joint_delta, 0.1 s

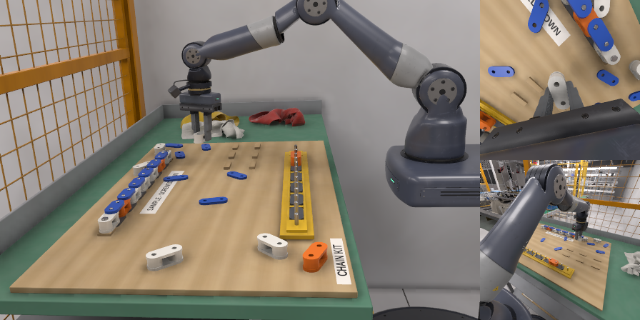R joints 5 59 45 0 75 -71, 675 -55 97, 1 0 -100, 91 -41 1, 27. Torso joints 505. Base. Camera 398 1256 422, 13 -95 -29, -99 -12 -5

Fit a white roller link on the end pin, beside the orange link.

R509421651498432441473 B500500500
